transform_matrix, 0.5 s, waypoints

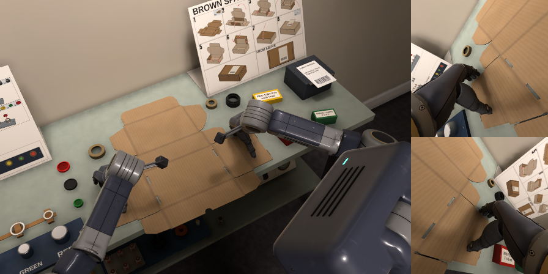R 584 -215 820, -11 -20 -97, 99 -9 -9, 89, tips 15 -5 125, 21 99 126, 4 98 125, -12 99 122, -28 99 105. L 605 186 820, -8 21 -97, -100 3 9, 88, tips 15 5 125, 21 -99 125, 4 -98 125, -12 -99 122, -28 -99 105. Base. Camera -47 258 1758, 57 -31 -76, -50 -87 -2
right matrix: 0.067 0.992 -0.109 0.584 0.977 -0.087 -0.197 -0.215 -0.205 -0.093 -0.974 0.820; gripper: 0.089; thumb: 0.015 -0.005 0.125; index: 0.021 0.099 0.126; middle: 0.004 0.098 0.125; ring: -0.012 0.099 0.122; little: -0.028 0.099 0.105
left matrix: -0.051 -0.995 -0.083 0.605 -0.978 0.032 0.208 0.186 -0.204 0.092 -0.975 0.820; gripper: 0.088; thumb: 0.015 0.005 0.125; index: 0.021 -0.099 0.125; middle: 0.004 -0.098 0.125; ring: -0.012 -0.099 0.122; little: -0.028 -0.099 0.105
base: 0.000 0.000 0.000

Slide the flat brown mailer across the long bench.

right matrix: 0.008 0.994 -0.111 0.546 0.978 -0.031 -0.206 -0.207 -0.208 -0.107 -0.972 0.818; gripper: 0.087; index: 0.021 0.095 0.126; little: -0.028 0.100 0.105
left matrix: 0.000 -0.995 -0.104 0.548 -0.979 -0.021 0.205 0.195 -0.206 0.101 -0.973 0.819; gripper: 0.087; index: 0.021 -0.096 0.126; little: -0.028 -0.100 0.105
